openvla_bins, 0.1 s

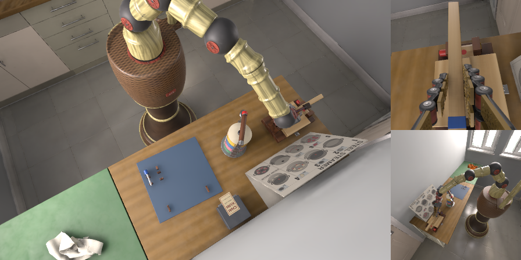R 505 -94 1114, 53 -17 83, 49 86 -14, 22. Base. Camera 1164, -1 -35 -94

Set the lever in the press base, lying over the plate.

128 128 128 128 128 128 1 128 128 128
